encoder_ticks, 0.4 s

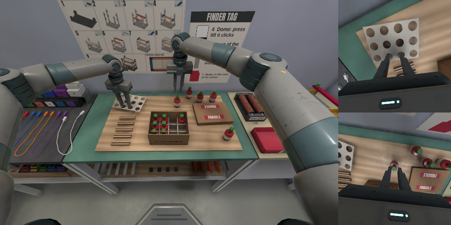R joints 89 11 -88 61 -92 91 -130, 742 -51 136, -1 0 -100, 0 -100 0, 22. L joints 87 37 -98 80 89 -80 31, 701 266 59, 1 0 -100, -22 -98 0, 38. Torso joints 689. Base. Head 0 48. Camera 137 2 612, 67 0 -74, 0 -100 0
3057,2175,1046,2744,1006,3081,567,22,3038,2467,934,2961,3058,1142,2401,38,689,0,0,2048,2048,2591

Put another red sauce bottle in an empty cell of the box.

3056,2167,1044,2723,1000,3075,554,22,3038,2467,934,2960,3059,1142,2401,38,689,0,0,2048,2048,2591
